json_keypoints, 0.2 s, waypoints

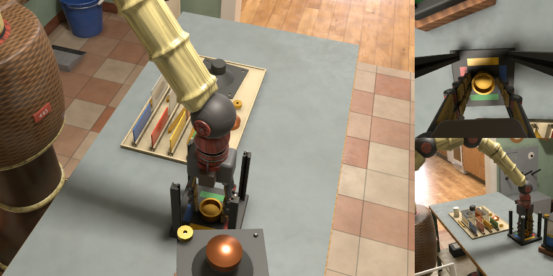R 721 -39 44, 1 0 -100, -97 -24 -1, 59. Base. Camera 977 -569 881, -31 62 -72, 88 47 2
{"arm": {"points": [720.2, -38.4, 163.9, 759.5, -29.2, 44.2, 682.7, -47.9, 43.6]}, "base": [0.0, 0.0, 0.000]}

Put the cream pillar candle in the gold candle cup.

{"arm": {"points": [720.3, -38.7, 192.4, 759.9, -29.6, 72.8, 683.0, -48.2, 72.1]}, "base": [0.2, 0.0, 0.000]}
